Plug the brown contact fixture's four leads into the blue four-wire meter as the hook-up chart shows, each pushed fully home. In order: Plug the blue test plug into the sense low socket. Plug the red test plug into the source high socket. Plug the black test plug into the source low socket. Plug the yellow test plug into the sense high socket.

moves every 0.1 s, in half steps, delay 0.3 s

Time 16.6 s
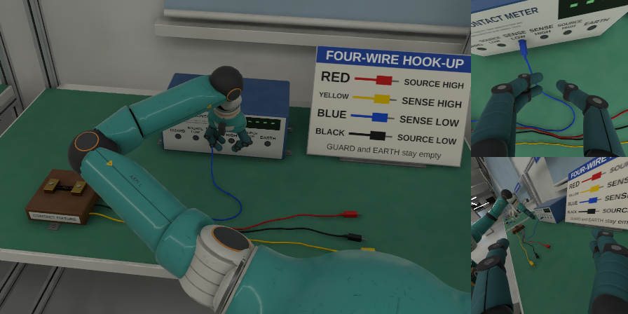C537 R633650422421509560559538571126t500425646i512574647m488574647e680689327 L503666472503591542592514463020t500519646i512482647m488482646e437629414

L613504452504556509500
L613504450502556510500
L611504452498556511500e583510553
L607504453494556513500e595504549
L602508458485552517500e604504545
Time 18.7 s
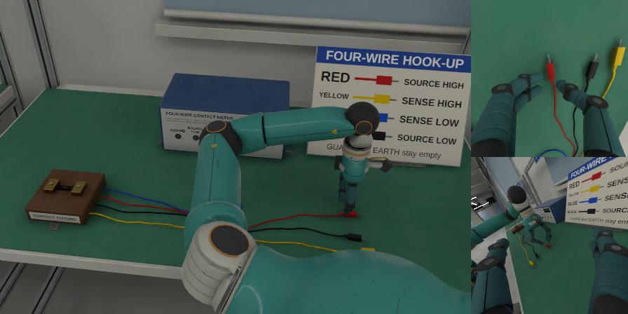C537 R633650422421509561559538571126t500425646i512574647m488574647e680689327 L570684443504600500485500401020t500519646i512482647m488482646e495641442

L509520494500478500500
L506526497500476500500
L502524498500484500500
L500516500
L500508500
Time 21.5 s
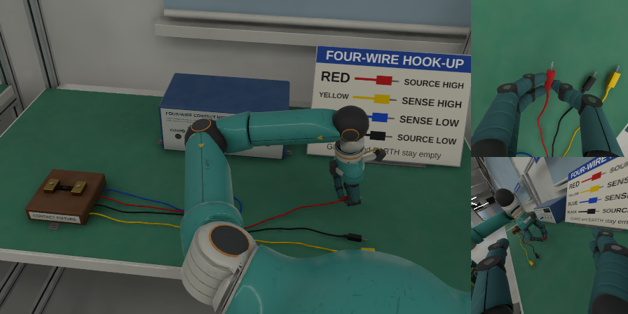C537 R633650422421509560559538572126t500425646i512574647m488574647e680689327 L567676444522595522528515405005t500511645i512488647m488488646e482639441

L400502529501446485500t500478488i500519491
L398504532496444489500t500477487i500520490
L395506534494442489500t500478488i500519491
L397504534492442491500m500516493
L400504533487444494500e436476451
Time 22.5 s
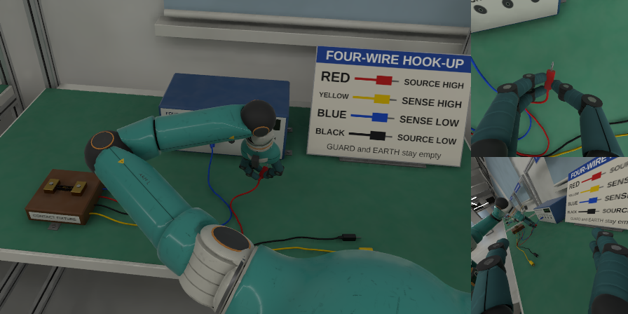C537 R633650422421509561559538572126t500425646i512574647m488574647e680689327 L515675461507594533597502474005t500511645i512488647m488488646e441633419

L497510549470476502500
L504506540480484504500t500478488i500520491m500517492
L504502534i500519491
L503500528
L501500518
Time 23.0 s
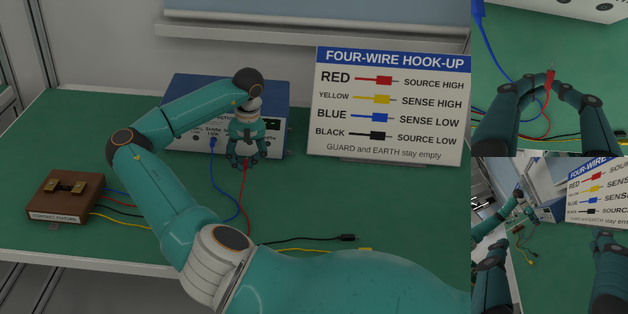C537 R633650422421509561559538571126t500425646i512574647m488574647e680689327 L510678473500600503600500502005t500511645i512488647m488488646e452637428

L501500508
L501500504
hold
hold
hold
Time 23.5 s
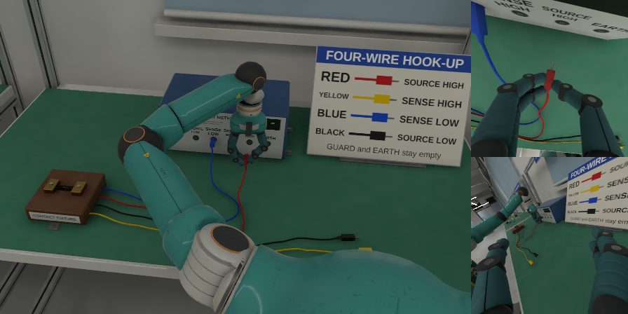C537 R633650422421509561559538571126t500425646i512574647m488574647e680689327 L510678478500600503600500502005t500511645i512488647m488488646e455638430

L503500514500498500500
L506498529500496500500
L509498539500496500500
L508500541500496500500
L505500536
L503500526
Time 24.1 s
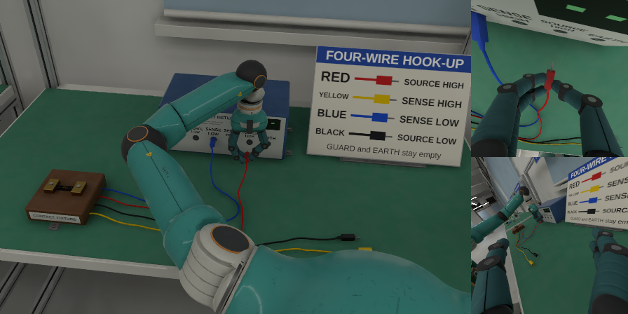C537 R633650422421509561559538571126t500425646i512574647m488574647e680689327 L511678482500600503600500504005t500511645i512488647m488488646e458638432

L501500518
L501500514
L502500510
L501500506
L501500504t500477487i500521490
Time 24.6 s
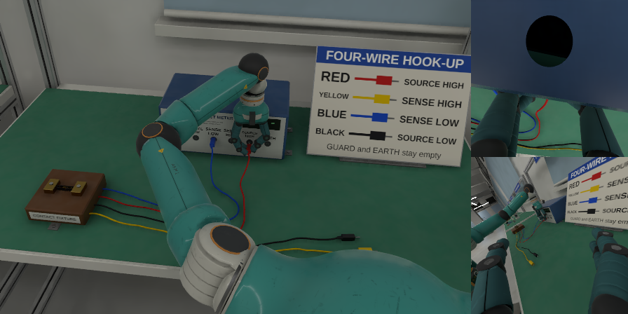C537 R633650422421509561559538571126t500425646i512574647m488574647e680689327 L512678490500600502600500505005t500511645i512488647m488488646e464638435

Lt500474485i500523489m500520490
Lt500471482i500525487m500522489
Lt500470481i500526486m500523488
L501500504
L501500508
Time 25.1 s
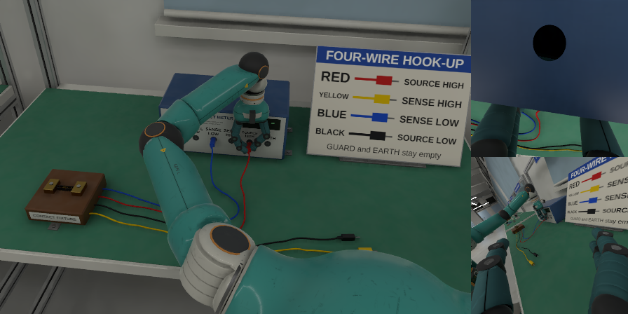C537 R633650422421509561559538571126t500425646i512574647m488574647e680689327 L512678490499600502600500505005t500510644i512488647m488488646e464638435

L503500514
L501500518
L502500522
L503500524
L503500524
hold
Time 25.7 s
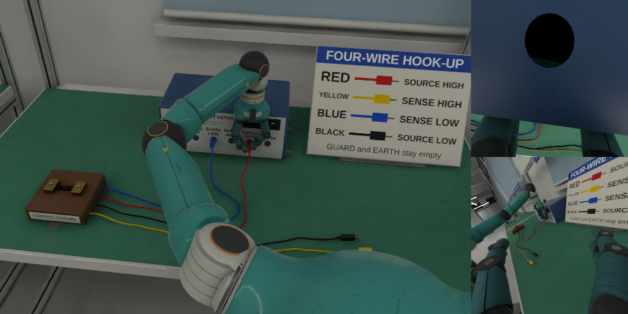C537 R633650421421509560559537572126t500425646i512574647m488574647e680689327 L512678492499600502600500505005t500510644i512488647m488488646e467638436

hold
hold
L501500508
L500500498
L499500496
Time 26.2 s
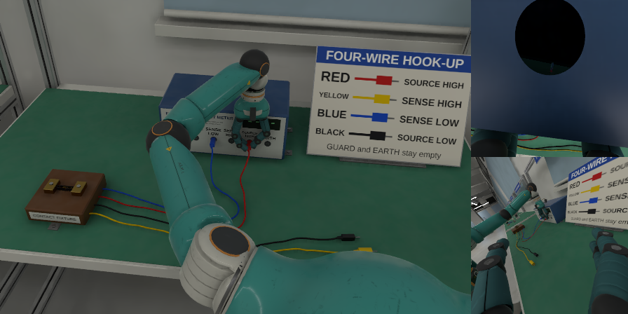C537 R633649421421509561559537572126t500425646i512574647m488574647e680689327 L512678493499600501600501505005t500510644i512488647m488488646e468638437

L501498496
L501498496t500474484i500524488m500521490
Lt500477487i500522490m500519492
Lt500474484i500524488m500521490
Lt500471482i500527486m500524488
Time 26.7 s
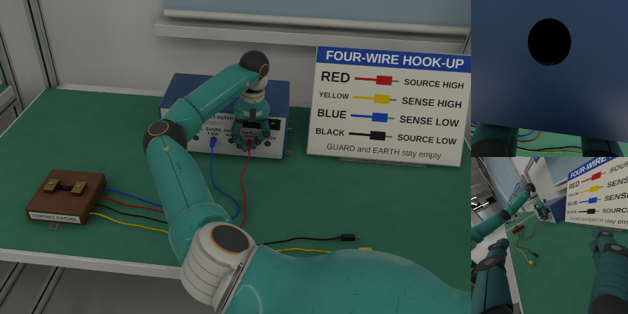C537 R633650422421509561559538571126t500425646i512574647m488574647e680689327 L512678493500600503600500505005t500510644i512488647m488488646e466638436

Li500526486m500523488
L500500498t500479488i500519490m500517492
L500500500t500496497i500505497m500504498
L500498498t500508501i500495500m500495501
Lt500509502i500494500m500493501
L502498498t500509502i500494500m500493501
L499494496t500504501i500497500m500496500
L498484490t500501500m500499500
L497472482502502500500
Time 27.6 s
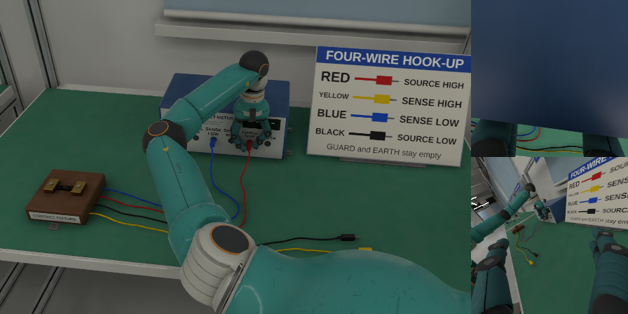C537 R633650422421509561559538571126t500425646i512574647m488574647e680689327 L512678493500600503600500505019t500519646i512482647m488482647e466638436

L497458462512510498500m500501500
L497452443522520498500
L502464435530530498500
L514480432535536500500
L530492433535540502500
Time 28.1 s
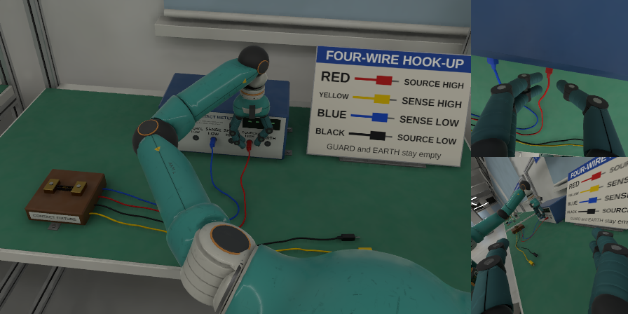C537 R633650422421509560559538571126t500425646i512574647m488574647e680689327 L512669485501599512600499497021t500520646i512481647m488482647e458634432

L545498435533544502500
L555502435527546503500e485492487
L563502435521548504500
L567504434514552508500
L570504432508554511500
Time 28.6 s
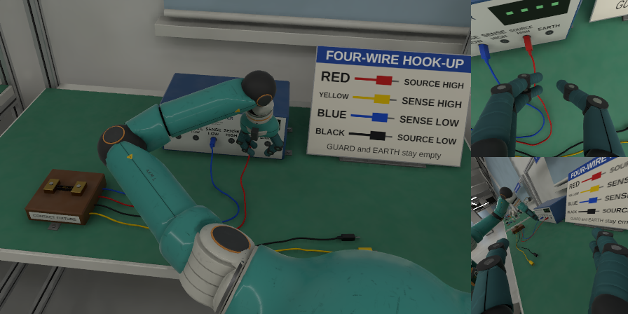C537 R633650422421509560559538572126t500425646i512574647m488574647e680689327 L521666468510591540592507461021t500520646i512481647m488482647e446632424

L571504434506554511500
L571504434504554511500
L571506434504552511500
L571506434504552509500
L571504436498552513500e567496532
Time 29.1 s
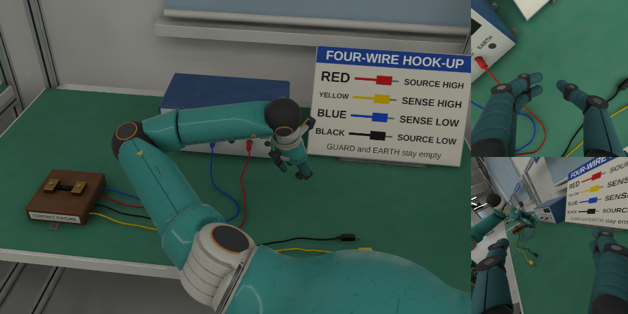C537 R633650422421509560559538571126t500425646i512574647m488574647e680689327 L541667450522588541561520423021t500520646i512481647m488482647e455634430

L568504440491550518500
L563510445486548523500
L556520451481544526500
L547532460477540527500
L541540470477538527500
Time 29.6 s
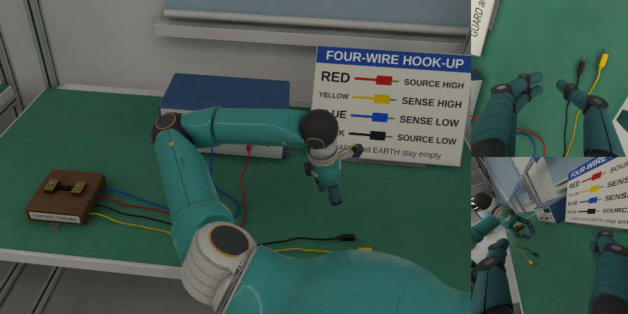C537 R633650422421509561559538571126t500425646i512574647m488574647e680689327 L559669432525594525515522404021t500520646i512481647m488482647e476634439

L527542481480532524500
L513538491485524519500
L504532497492514510500
L502526500496506503500
L500518500498502502500
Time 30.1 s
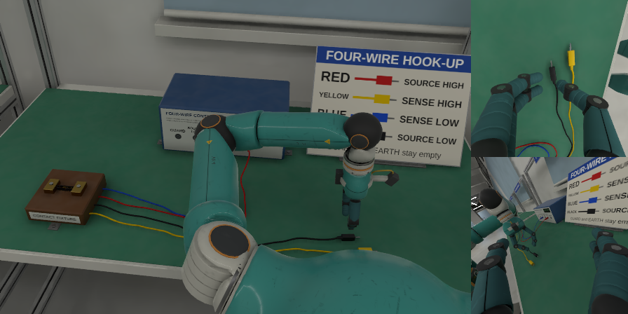C537 R633650422421509561559538571126t500425646i512574647m488574647e680689327 L568679425506600501480502402021t500520646i512481647m488482647e494638442

L500510500
L500506500
hold
hold
hold
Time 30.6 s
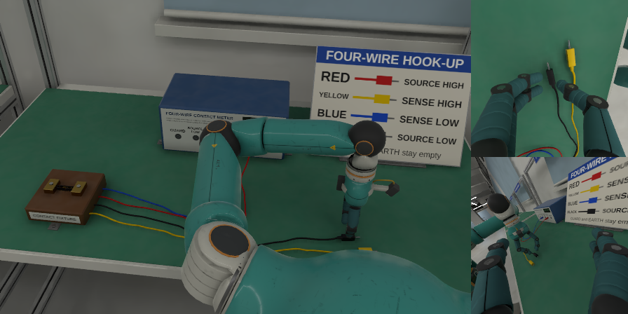C537 R633650422421509561559538571126t500425646i512574647m488574647e680689327 L568684424504600499477500403021t500520646i512481647m488482647e495641442

L498502498500494500500
L495506497500484500500
L495512495500476500500
L495516495500472500500
L495518497500472500500
L498518498500474500500
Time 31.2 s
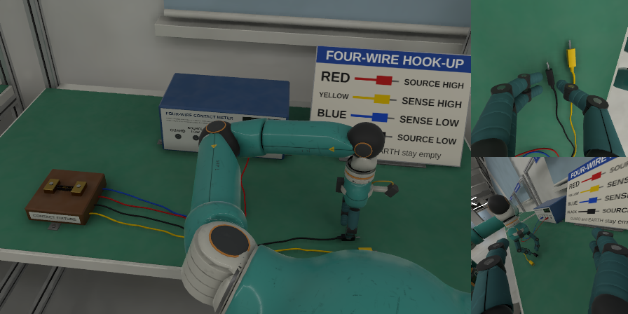C537 R633650422421509561559538571126t500425646i512574647m488574647e680689327 L568685424504600499485500401021t500520646i512481647m488482647e494642442

L500516500500484500500
L500514500
L500510500
hold
hold
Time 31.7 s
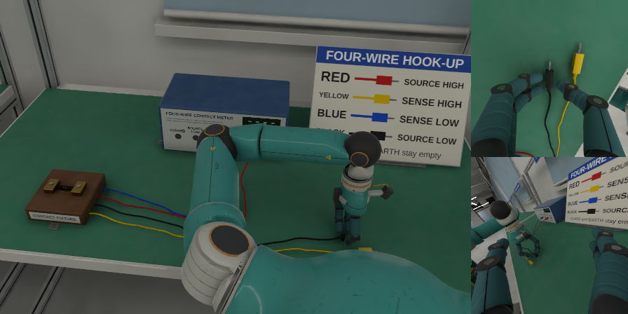C537 R633650422421509561559538571126t500425646i512574647m488574647e680689327 L567689423504600500506500400021t500520646i512481647m488482647e493644442

L502500500t500494500i500505500m500505500
L504500499
Lt500494500i500505500m500505500
L500502500t500494500i500505500m500505500
Lt500499500i500505500m500505500
Lt500493497i500505498m500505498
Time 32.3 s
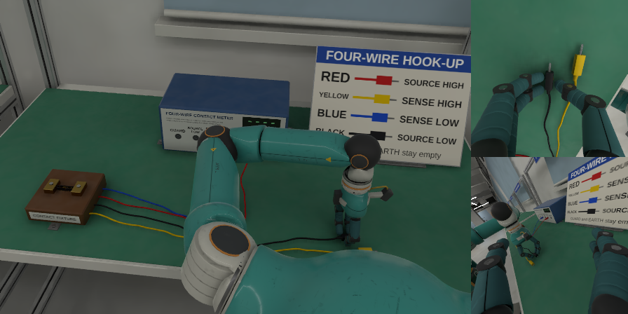C537 R633650422421509561559538571126t500425646i512574647m488574647e680689327 L567690423504600500506500400012t500515646i512485647m488486647e494644442

Lt500481490i500514493m500514493
L500502500t500470482i500522489m500522489
L500486500502498498500t500468480i500524488m500524488
L496466501503494495500m500524488
L481438506512480486500t500475485i500520490m500521490
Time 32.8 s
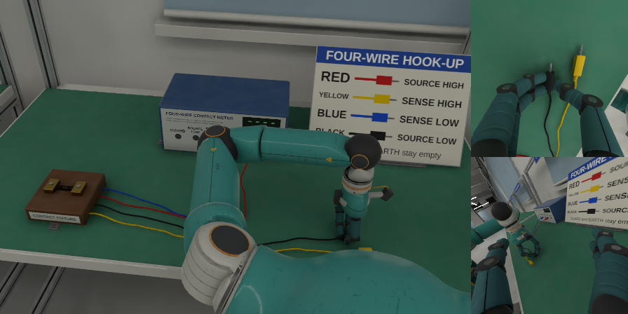C537 R633650422421509561559538571126t500425646i512574647m488574647e680689327 L567690423504600500505500400007t500512645i512488646m488488646e494644442

L460420514520466476500t500479489i500517492m500518492
L428436528520460478500
L404466541515458483500e378474468
L393488547508456490500t500475487i500519491m500520491e369480456
L389498548503456495500t500478489i500517492m500518492
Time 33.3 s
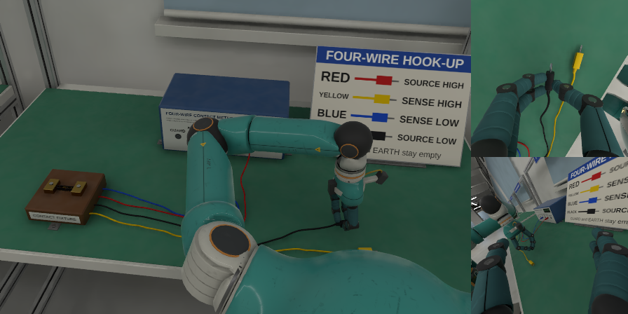C537 R633650422421509560559538572126t500425646i512574647m488574647e680689327 L561676426516598513524509403006t500511645i512488646m488488646e480636440

L389502550500456500500
L389506550498456502500
L391502549502456500500
L391502547506456497500
L389502548509456496500
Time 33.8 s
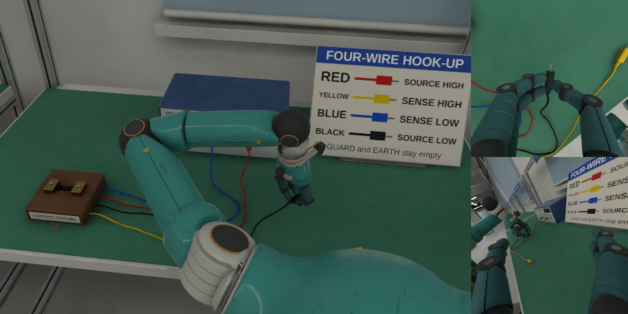C537 R633650422421509561559538571126t500425646i512574647m488574647e679689326 L532673439514596525561511422006t500512645i512488646m488488646e448632425

L389502548514456497500
L391502549514456497500
L393502549508456499500
L394504553491458498500
L397504560475458495500
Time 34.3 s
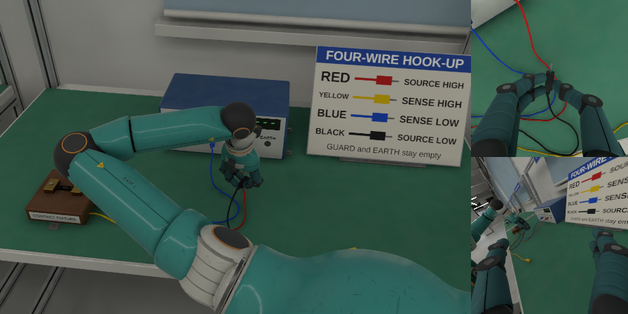C537 R633650422421509560559538571126t500425646i512574647m488574647e680689326 L501674452504593536588514455007t500512645i512488646m488488646e429623400

L415506569464460493500
L439512575462464491500t500477488i500518492m500519491
L468514569468472492500t500474485i500520490m500522489e539544578
L495512558475480495500t500471483i500523489m500524488
L507504546487490498500t500470482i500524488m500525487
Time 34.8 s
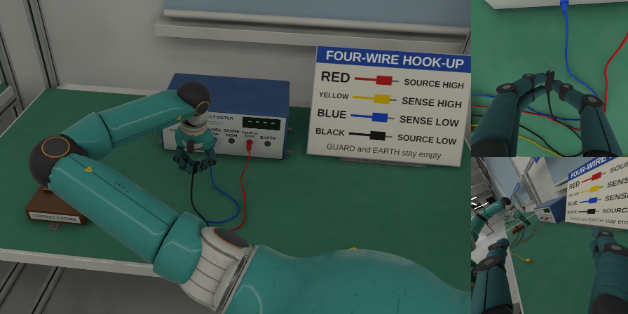C537 R633650422421509561559538571126t500425646i512574647m488574647e680689326 L475675468497598518599505490007t500512645i512488646m488488646e429625403

L506502533
L504500522t500473484i500522489m500524488
L502500512t500478489i500518492m500519491
L501500506t500479489i500517492
hold
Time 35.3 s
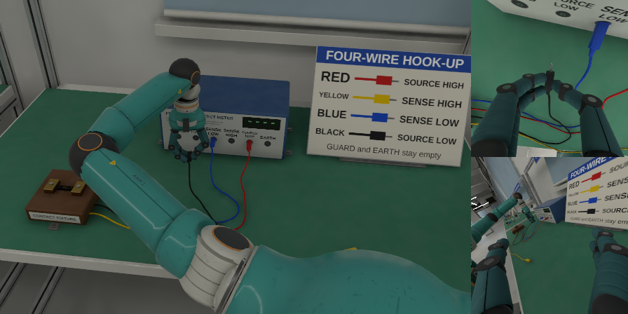C537 R633650422421509561559538571126t500425646i512574647m488574647e680689327 L473678480500600502600500502006t500511645i512488646m488488646e437632415

hold
hold
L503502516500502500500
L504502532500506500500
L505502540500506500500
L506500542500504500500
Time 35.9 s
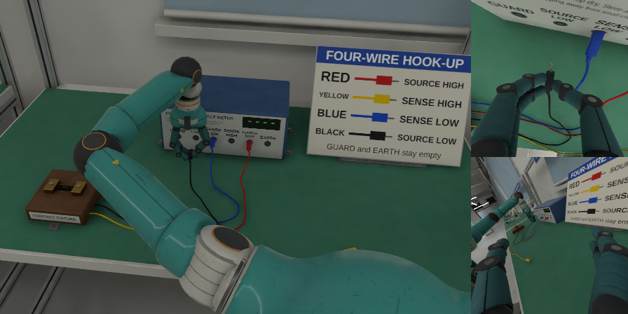C537 R633650422421509560559538571126t500425646i512574647m488574647e680689327 L473678482500600503600500502006t500512645i512488646m488488646e439632416

L503500538
L504500530
L502500520
L501500514
L502500510
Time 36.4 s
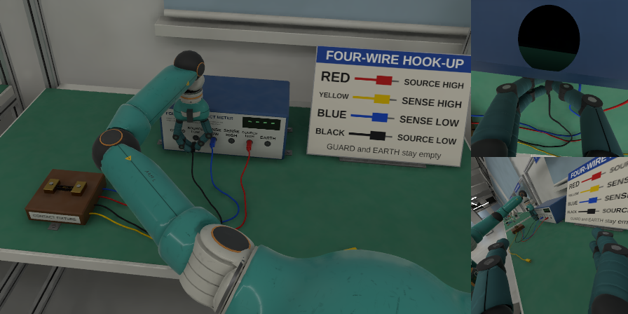C537 R633650422421509561559538571126t500425646i512574647m488574647e680689327 L474678492500600502600500499006t500512645i512488646m488488646e446635424

L501500506
Lt500476487i500520491m500521490
Lt500473485i500522489m500523488
Lt500471482i500524487m500526486
hold
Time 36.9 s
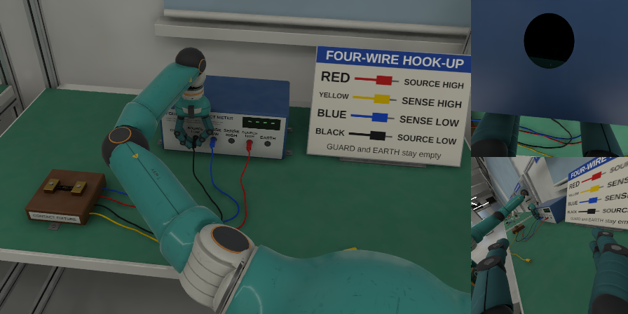C537 R633650422421509560559538571126t500425646i512574647m488574647e680689327 L475678495500600502600500499006t500511645i512488646m488488646e448635425

L501500504
L500500510
L501500514
L503500518
L504500522
L503500524
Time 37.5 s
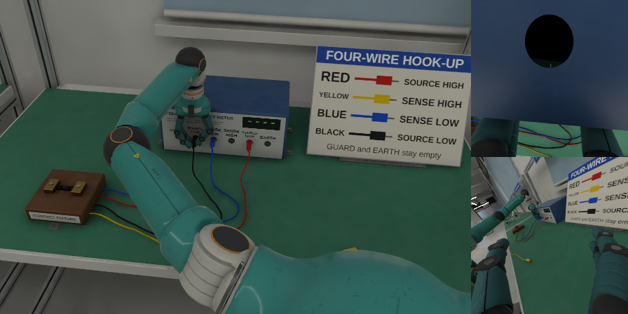C537 R633650422421509561559538571126t500425646i512574647m488574647e680689327 L475678496500600502600500499006t500511645i512488646m488488646e449635426

L503502524
Lt500470481i500523488m500525487
hold
hold
L501500508
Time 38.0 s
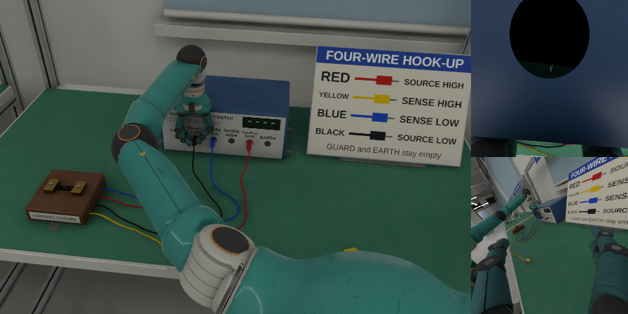C537 R633649421421509560559537572126t500425646i512574647m488574647e680689327 L475678498500600501600500498006t500511645i512488646m488487646e452635428

L500500500
L501500496504500499500
L501500496
L501500496
Lt500475486i500520490m500521490
Lt500476487i500520491m500520491
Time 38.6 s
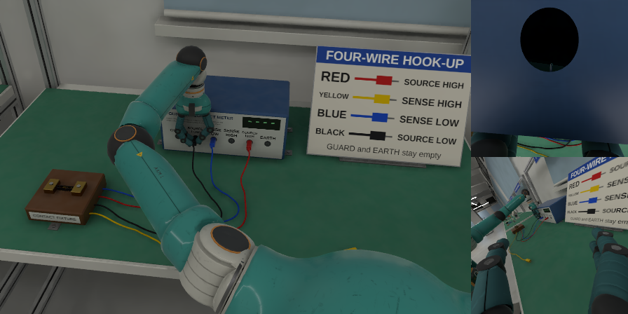C537 R633650422421509561559538571126t500425646i512574647m488574647e680689327 L475678497500600503600500498006t500511644i512488646m488488646e450635427

Lt500473484i500522489m500522489
Lt500478488i500518492m500518492
L500500498t500492497i500506498m500506498
L500500500t500501500i500499500m500499500
Lt500502500i500498500m500498500
L500500498t500503500i500497500m500497500
L500498498t500503500i500497500m500497500
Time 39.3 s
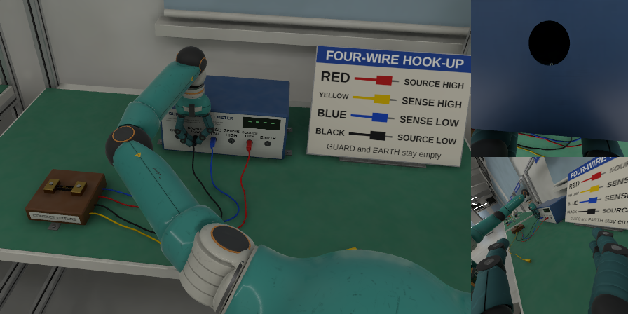C537 R633650422421509561559538571126t500425646i512574647m488574647e680689327 L475678497500600503600500498009t500512645i512487646m488486647e450635427

L499494496
L500482490t500503500
L498470480500502500500t500503500i500499500
L498458456511510502500i500499500
L497452431521518504500
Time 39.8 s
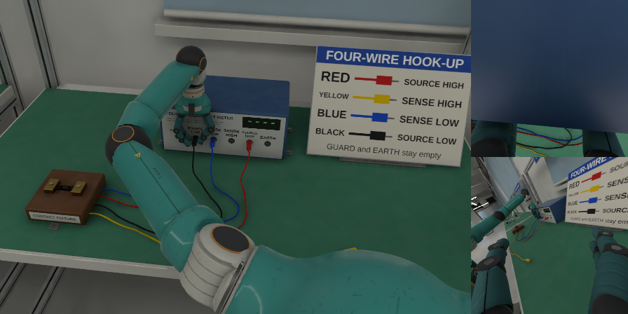C537 R633650422421509560559538571126t500425646i512574647m488574647e680689327 L475676496500600503600500498016t500516645i512483647m488483647e449634426

L517460419530524507500
L546478420534528508500t500501501
L570492419534532508500
L585500423532536506500t500501500
L596504425527538503500
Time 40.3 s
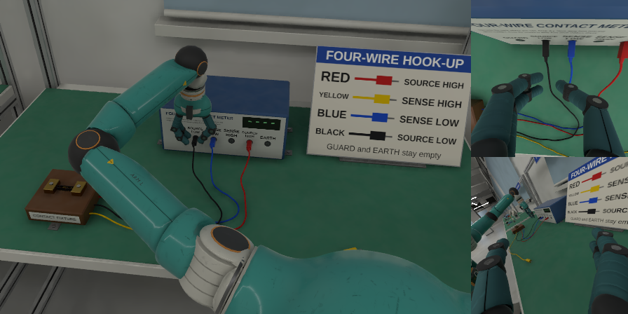C537 R633650422421509560559538572126t500425646i512574647m488574647e680689327 L479666480497597525598508482019t500519645i512482647m488482647e434627410

L598504426519540503500
L598504428511540502500e514502522
L599504430502538502500e528508541
L599504432494538503500
L599502434487540505500
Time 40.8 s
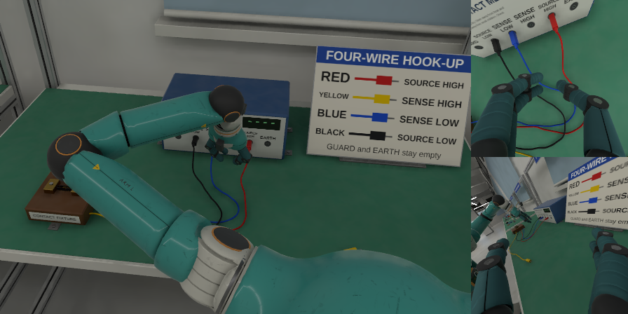C537 R633650422421509560559538571126t500425646i512574647m488574647e680689327 L504666460505589546585520452020t500520645i512482647m488482647e432625406

L599502434483540505500
L599502432483540505500
L599504430485540505500e595508570
L597502433489538506500
L599502432491538506500
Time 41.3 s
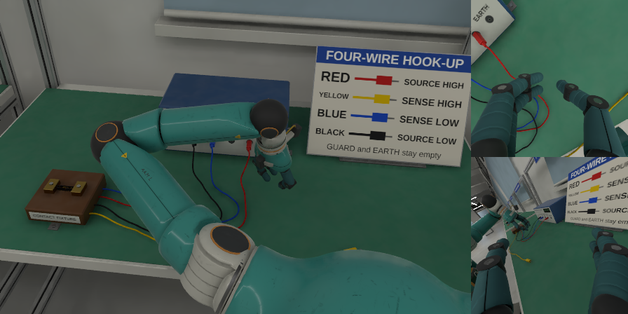C537 R633650422421509561559538571126t500425646i512574647m488574647e680689327 L532667441516593532561516422020t500520645i512482647m488482647e450630426

L599506432489540508500
L598510435486540511500
L596524437483538516500e633508524
L581540446483536519500e617516514
L554552465485530519500e584524504
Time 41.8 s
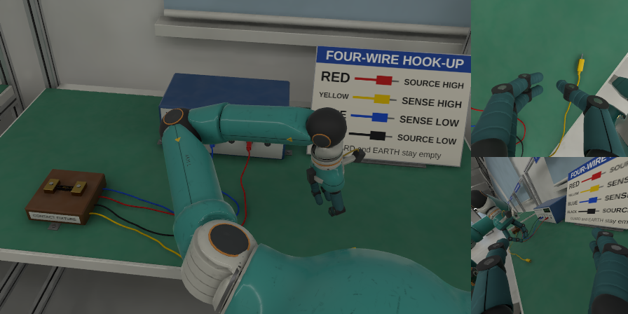C537 R633650422421509560559538571126t500425646i512574647m488574647e679689326 L559669422517597515528510404020t500520645i512482647m488482647e482632440

L527550483488520514500
L509540494495510507500
L502530500498504502500
L500518500
L500510500
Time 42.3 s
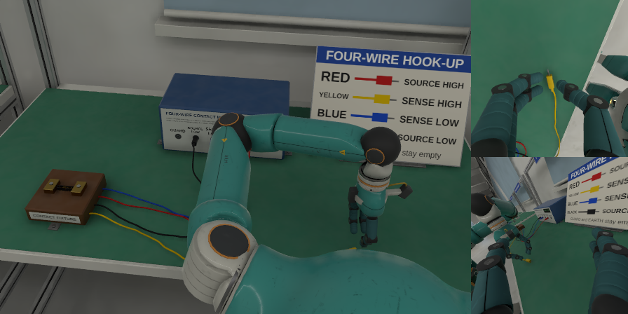C537 R633650422421509560559538571126t500425646i512574647m488574647e680689327 L572681413504600501504501400020t500520645i512482647m488482647e502637442

hold
hold
hold
L492502500500492500500
L485504497500484500500
L481508495500476498500
